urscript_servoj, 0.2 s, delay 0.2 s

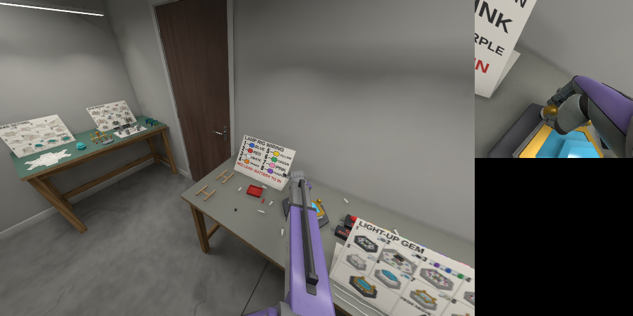R joints 29 84 136 -26 -55 46, 651 -388 940, 1 0 -100, 43 -90 1, 18, tips 15 33 122, 24 64 123, 6 68 123, -9 31 78, -18 32 70. Torso joints 706. Base. Camera 42 151 1703, 80 -17 -57, -21 -98 0
servoj([0.4985, 1.4637, 0.136, -0.4479, -0.9592, 0.7979])
rq_move(206)
set_thumb([0.015, 0.033, 0.122])
set_index([0.024, 0.064, 0.123])
set_middle([0.006, 0.068, 0.123])
set_ring([-0.009, 0.031, 0.078])
set_little([-0.018, 0.032, 0.070])
set_torso([0.706])
set_base([0.000, 0.000, 0.0000])

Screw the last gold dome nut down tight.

servoj([0.4832, 1.4642, 0.142, -0.5014, -1.0109, 0.9151])
rq_move(254)
set_thumb([0.018, 0.057, 0.111])
set_index([0.022, 0.053, 0.120])
set_middle([0.005, 0.051, 0.117])
set_ring([-0.009, 0.030, 0.072])
set_little([-0.015, 0.031, 0.062])
